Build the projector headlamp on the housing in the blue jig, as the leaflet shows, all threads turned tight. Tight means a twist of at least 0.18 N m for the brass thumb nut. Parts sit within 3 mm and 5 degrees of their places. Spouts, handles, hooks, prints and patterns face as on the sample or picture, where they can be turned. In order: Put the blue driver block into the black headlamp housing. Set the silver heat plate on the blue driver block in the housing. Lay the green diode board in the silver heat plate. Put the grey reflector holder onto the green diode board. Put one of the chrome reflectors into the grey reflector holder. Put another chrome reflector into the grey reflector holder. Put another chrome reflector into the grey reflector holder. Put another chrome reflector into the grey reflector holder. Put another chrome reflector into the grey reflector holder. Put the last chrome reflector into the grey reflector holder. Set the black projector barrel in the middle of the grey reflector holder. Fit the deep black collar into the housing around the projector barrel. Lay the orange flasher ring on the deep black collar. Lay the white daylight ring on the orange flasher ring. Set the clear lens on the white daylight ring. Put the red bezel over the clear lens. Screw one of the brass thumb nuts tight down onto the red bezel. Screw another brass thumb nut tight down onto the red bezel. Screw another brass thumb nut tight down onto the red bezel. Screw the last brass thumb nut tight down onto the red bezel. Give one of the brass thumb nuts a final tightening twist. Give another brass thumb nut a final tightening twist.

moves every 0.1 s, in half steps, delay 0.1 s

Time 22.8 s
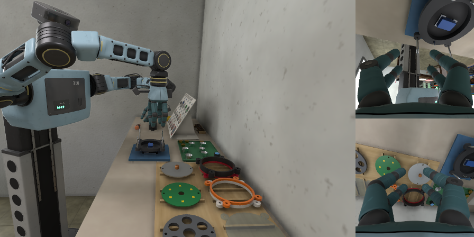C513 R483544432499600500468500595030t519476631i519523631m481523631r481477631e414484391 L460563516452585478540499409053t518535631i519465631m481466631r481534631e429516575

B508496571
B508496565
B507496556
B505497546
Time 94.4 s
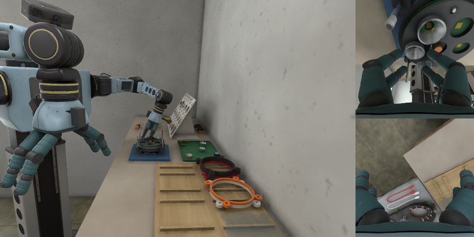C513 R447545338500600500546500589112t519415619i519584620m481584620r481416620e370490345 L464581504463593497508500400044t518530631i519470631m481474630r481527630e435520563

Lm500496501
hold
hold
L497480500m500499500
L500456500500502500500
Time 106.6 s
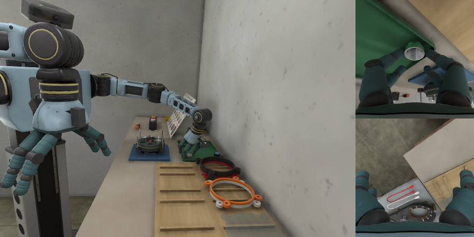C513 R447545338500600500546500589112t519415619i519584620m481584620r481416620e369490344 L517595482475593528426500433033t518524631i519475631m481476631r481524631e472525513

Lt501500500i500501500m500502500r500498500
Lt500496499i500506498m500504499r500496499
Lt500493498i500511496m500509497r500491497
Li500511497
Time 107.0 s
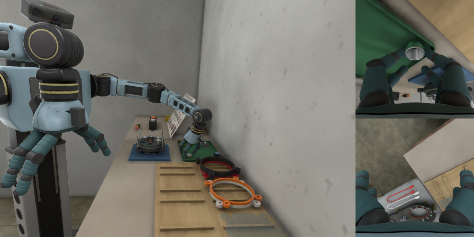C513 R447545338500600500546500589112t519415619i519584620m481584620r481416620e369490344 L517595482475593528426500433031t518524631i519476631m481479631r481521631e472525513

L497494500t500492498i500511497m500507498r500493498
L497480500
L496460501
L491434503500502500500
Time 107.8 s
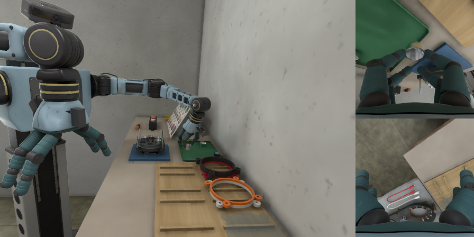C513 R447545338500600500546500589112t519415619i519584620m481584620r481416620e369490344 L513580482477593529423500436030t518523631i519477631m481488628r481513628e471520518

L394398517500526503500
L375424521501530501500
L361450523501534501500
L353474526501538501500
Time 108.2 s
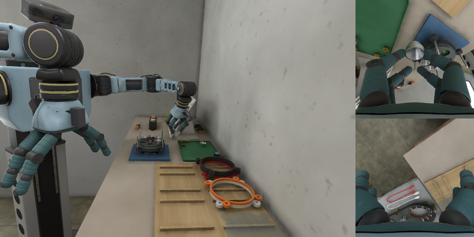C513 R446545338500600500546500589112t519415619i519584620m481584620r481416620e369490344 L497565485481593531415501448030t518523631i519477631m481488628r481513628e467515531

L347488526501538501500
L345498527501538504500
L351508525501536504500
L374534522501530504500
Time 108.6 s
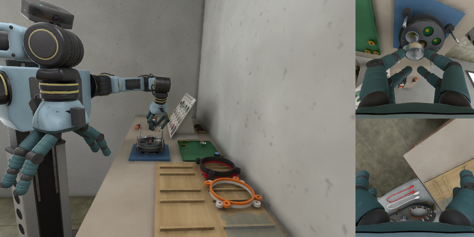C513 R446545338500600500546500589112t519415619i519584620m481584620r481416620e370490345 L471563489490593535405501469030t518523631i519477631m481488628r481513628e459515544

L405556517501524504500
L442566512
L470560504
Re503504500 L487540501e500502500
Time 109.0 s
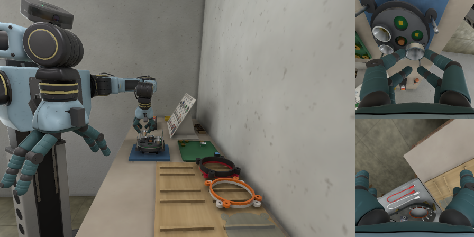C513 R446545338500600500546500589112t519415619i519584620m481584620r481416620e370490345 L460572491492593537402500479030t518523631i519477631m481488628r481513628e456518547

hold
hold
hold
hold
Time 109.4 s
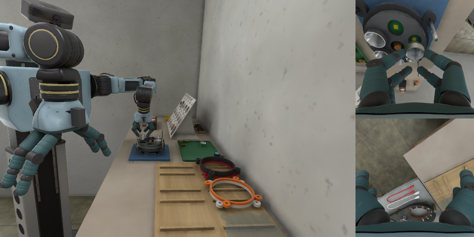C513 R446545338500600500546500589112t519415619i519584620m481584620r481416620e370490344 L459574491492593537402500480030t518523631i519477631m481488628r481513628e456518547

hold
L499506501
L499514499
L497522500
L499528499499500499500
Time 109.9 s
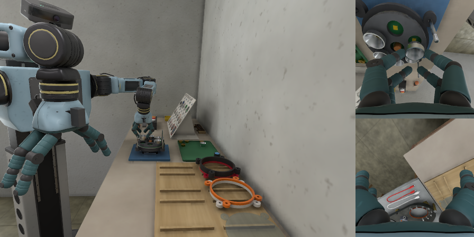C513 R447545338500600500546500589112t519415619i519584620m481584620r481416620e370490344 L459576491492593537402499479030t518523631i519477631m481488628r481513628e457518547

L499528501
L499526501t500495499i501508498
Lt500498500i500503500
L497508500t500501500i500499500m500499500r500501500
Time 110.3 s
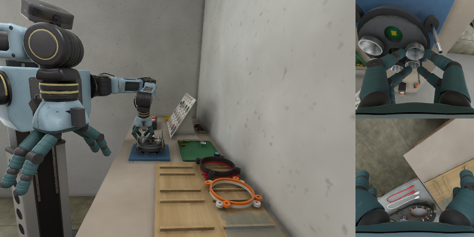C513 R447545338500600500546500589112t519415619i519584620m481584620r481416620e370490344 L459580491492593536402500479030t518523631i519477631m481488628r481513628e457519546

Lt500503500i500497500m500497500r500503500
Lt500505500i500495500m500494501r500506501
Lt500507500i500493500m500486502r500514502
Lt500505500i500495500m500486502r500514502
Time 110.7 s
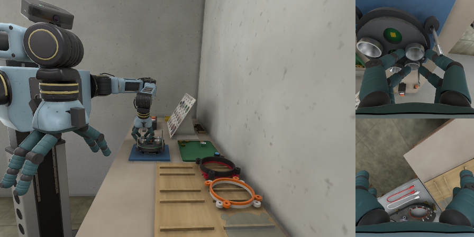C513 R447545338500600500546500589112t519415619i519584620m481584620r481416620e370490344 L459581491492593536402500480040t518528631i519472631m481482629r481518629e457519546

Lm500488502r500512502
Lm500493501
hold
Lm500498500r500502500
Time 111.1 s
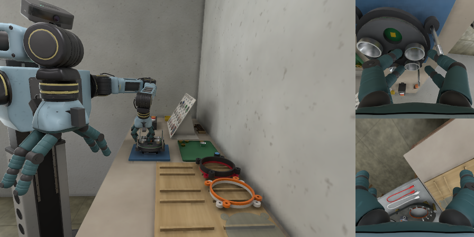C513 R447545338500600500546500589112t519415619i519584620m481584620r481416620e370490344 L459581491492593536402500480045t518531631i519469631m481471631r481529631e457519546

hold
Lr500501500
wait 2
L499478501
L500454500500498500500
L510424504500486500500
L524410510500468500500
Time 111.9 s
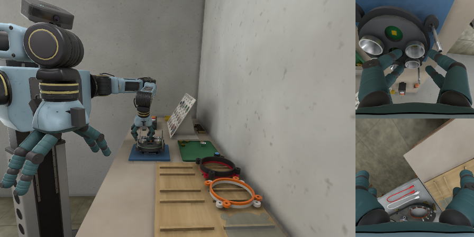C513 R447545338500600500546500589112t519415619i519584620m481584620r481416620e370490344 L459578491492593536402500479045t518531631i519469631m481470631r481530631e456519547

L548424518500440500500
L569448525500414500500
L584474532501396501500
L591488537501390501500
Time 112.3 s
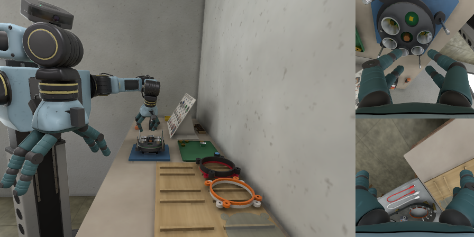C513 R446545338500600500546500589112t519415619i519584620m481584620r481416620e370490344 L465566493483593532411500454045t518531631i519469631m481470631r481530631e454517549

L593494538501386499500
L591498540501386499500
L590498538501386499500
L590500538501386499500
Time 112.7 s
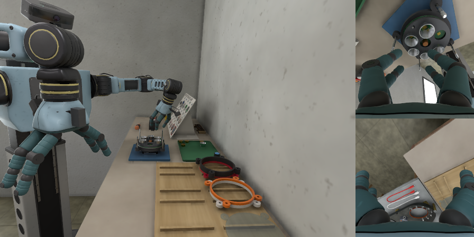C513 R447545338500600500546500589112t519415619i519584620m481584620r481416620e370490344 L481565499465593514461499408045t518531631i519469631m481470631r481530631e452517551

L591502537501384499500
L590506538501384499500
L589512537503384497500
L589520537503384497500
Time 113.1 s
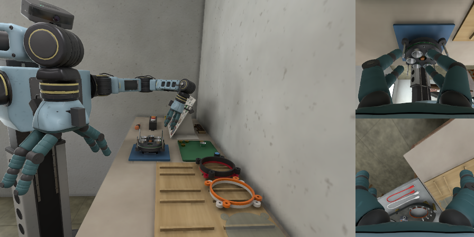C513 R447545338500600500546500589112t519415619i519584620m481584620r481416620e370490344 L496565504463592491522500403045t518531631i519469631m481470631r481530631e452518551

L589526537501384499500
L589534537501384499500
L587538535500384497500
L587542535503384497500
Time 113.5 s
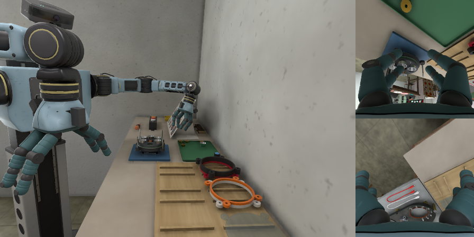C513 R447545338500600500546500589112t519415619i519584620m481584620r481416620e370490344 L510570510474592472576501434045t518531631i519469631m481470631r481530631e452518551

L587544535503384497500e500500500
L587544535501384499500
L586544534500384497500
L586546534500384497500
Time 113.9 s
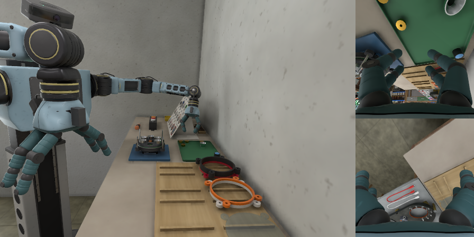C513 R447545338500600500546500589112t519415619i519584620m481584620r481416620e370490344 L523576514493593463599501484045t518531631i519469631m481470631r481530631e452519551

L586544531501384496500
L584544530503386497500
L576538527501398499500e522504479
L563532522500414497500e520502478
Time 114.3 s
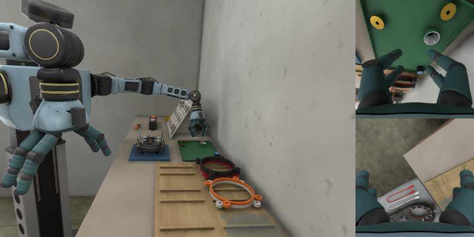C513 R447545338500600500546500589112t519415619i519584620m481584620r481416620e370489344 L538583520516593466589501545045t518531631i519469631m481470631r481530631e454520550

L541518513500442497500
L521508507
hold
hold
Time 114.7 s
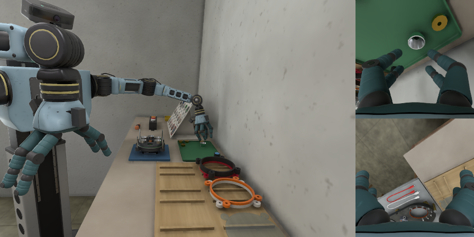C513 R447545338500600500546500589112t519415619i519584620m481584620r481416620e369490344 L546587523527593474566501575045t518531631i519469631m481470631r481530631e456520547

hold
hold
L497516500501500499500
L497532500
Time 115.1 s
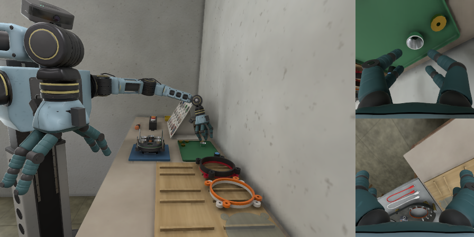C513 R447545338500600500546500589112t519415619i519584620m481584620r481416620e370490344 L547588523528593475565501576045t518531631i519469631m481470631r481530631e457520547

L497542500
L497540500t500494500i500506500m500505500r500494500
L499528499t500499500i500502500m500502500r500498500
L497514500t500495499i500508499m500507499r500493499
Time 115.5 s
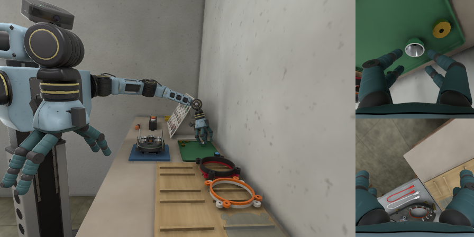C513 R447545338500600500546500589112t519415619i519584620m481584620r481416620e370490344 L547594523528593476565500576041t518528631i519471631m481471631r481528631e457522545

Lt500495500i500505500m500505500r500495500
Lt500495500i500505500
Lt500496501i500504501m500504501r500496501
Lt500501500i500499500m500504500r500496500
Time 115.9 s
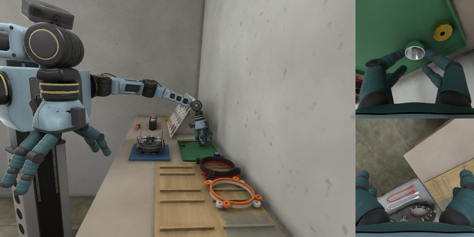C513 R447545338500600500546500589112t519415619i519584620m481584620r481416620e369490344 L547595523528593476565500576032t518524631i519476632m481478631r481522631e458522545

Lt500498500i500504499m500502500r500498500
Lt500495498i500509497m500506498r500494498
Lt500493498i500511497m500507497r500492497
L497496500
L497482500t500493498i500511497m500505498r500495498
L496464499
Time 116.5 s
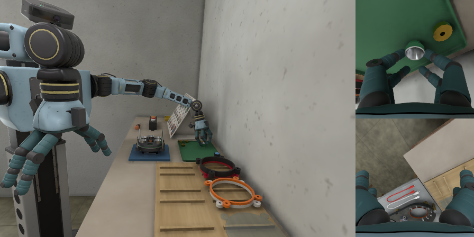C513 R447545338500600500546500589112t519415619i519584620m481584620r481416620e370490344 L547595523528593476565500576030t518523631i519477631m481485628r481514629e458522545

L486438494500508500500m500502500
L473418487501518499500
L442412472500542500500
L412418458500564500500
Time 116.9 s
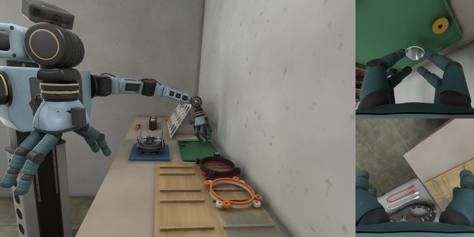C513 R447545338500600500546500589112t519415619i519584620m481584620r481416620e369490344 L545588522527593475568500574030t518523630i519477631m481487628r481513628e456520548

L389426446500582500500
L378434440500590500500
L374436436499596501500
L372438434499598501500
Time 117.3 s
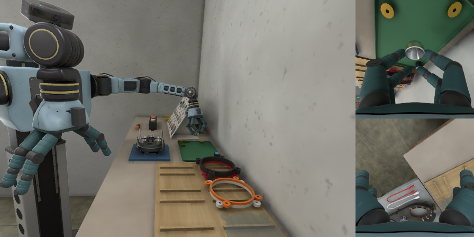C513 R447545338500600500546500589112t519415619i519584620m481584620r481416620e370490344 L531575515517593467590499544030t518523630i519477631m481487628r481513628e448519555

L369442434499598501500
L368446433499600501500
L365456433500600503500
L362468430500604503500
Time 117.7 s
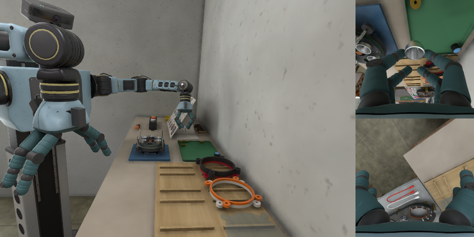C513 R447545338500600500546500589112t519415619i519584620m481584620r481416620e370490344 L511566504499593463600499493030t518523630i519477631m481487628r481513628e443518559

L361482429500604503500
L361490429500606503500
L360498427500604503500
L364504429500602503500
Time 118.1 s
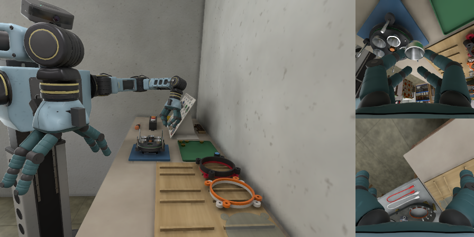C513 R447545338500600500546500589112t519415619i519584620m481584620r481416620e370490344 L486563492477593472576499435030t518523630i519477631m481487628r481513628e443518559

L379528439499588504500
L405552453499570504500
L438564471499546504500
L465562484
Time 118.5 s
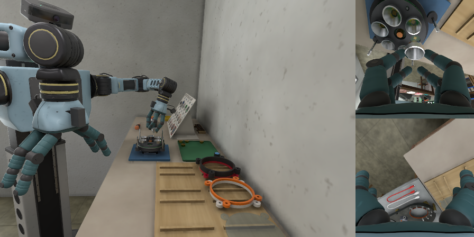C513 R446545338500600500546500589112t519415619i519584620m481584620r481416620e370490344 L470566483467593484543500410030t518523630i519477631m481487628r481513628e446518556

L483544494
hold
hold
L497502500
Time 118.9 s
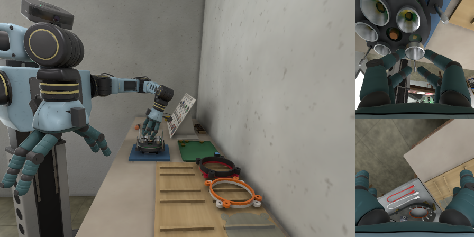C513 R447545338500600500546500589112t519415619i519584620m481584620r481416620e370490344 L466574481464593487533500406030t518523630i519477631m481487628r481513628e448519555

hold
hold
L499506499
L499512499
L499522499
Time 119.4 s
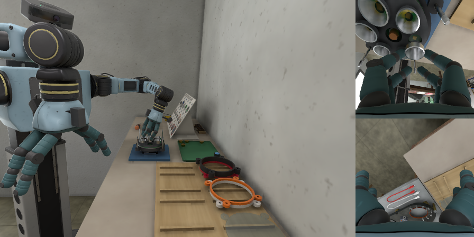C513 R447545338500600500546500589112t519415619i519584620m481584620r481416620e370490344 L466575481464593487533500406030t518523630i519477631m481487628r481513628e448519555

L497526500
L499528501
L499526501t500495499i500509498
Lt500498500i500503499
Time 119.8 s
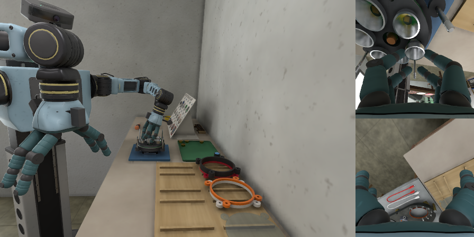C513 R447545338500600500546500589112t519415619i519584620m481584620r481416620e370490344 L466579481464592487533500406030t518523630i519477631m481487628r481513628e448519555

L497508500t500501500i500499500m500499500r500501500
Lt500503500i500497500m500497500r500503500
Lt500505500i500495500m500493501r500507501
Lt500506500i500494500m500486502r500514502
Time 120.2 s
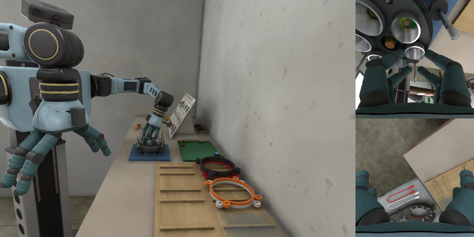C513 R447545338500600500546500589112t519415619i519584620m481584620r481416620e370490344 L466581481464593487533500406034t518525631i519475631m481486628r481514628e449520554

Li500495500m500486502r500513502
Lt500503500m500489502r500511502
hold
Lm500497501r500504501
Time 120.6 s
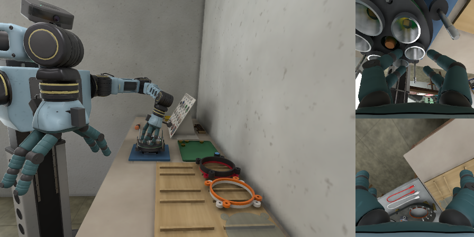C513 R447545338500600500546500589112t519415619i519584620m481584620r481416620e370490344 L466581481464593487533500406043t518530631i519470631m481473630r481526630e449520554

Lm500498500
hold
Lm500499500
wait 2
L497478500
L500454500501498499500t500499500i500501500m500501500r500499500
